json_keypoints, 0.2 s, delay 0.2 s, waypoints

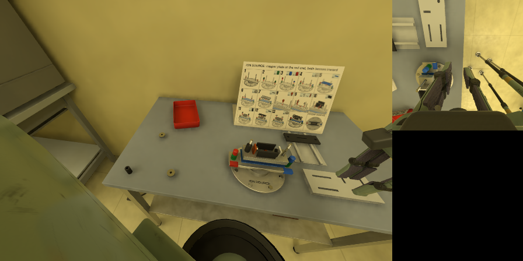R 524 -180 1045, 0 1 -100, -91 -41 0, 26. Base. Head 33 45. Camera 224 44 1329, 59 39 -71, 55 -84 0
{"arm": {"points": [524.7, -180.5, 1165.1, 545.2, -170.3, 1045.1, 503.4, -189.1, 1045.1]}, "base": [0.0, 0.0, 0.000], "head": [0.578, 0.785]}

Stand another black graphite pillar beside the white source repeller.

{"arm": {"points": [500.2, -124.6, 1175.1, 524.9, -112.7, 1055.1, 474.9, -135.3, 1055.1]}, "base": [0.0, 0.5, 0.000], "head": [0.575, 0.786]}
